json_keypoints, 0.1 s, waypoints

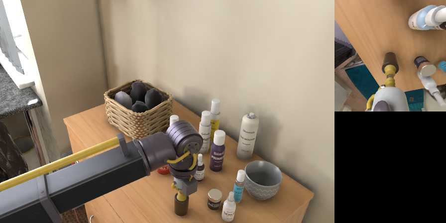R 444 -644 50, 0 0 -100, 64 -77 0, 0. Camera -77 -673 667, 82 10 -56, 13 -99 0
{"arm": {"points": [444.0, -644.2, 169.6, 437.7, -636.8, 49.6, 450.5, -652.1, 49.6]}}

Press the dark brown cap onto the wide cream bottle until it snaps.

{"arm": {"points": [444.0, -643.6, 169.7, 438.0, -636.5, 49.6, 450.9, -651.8, 49.7]}}
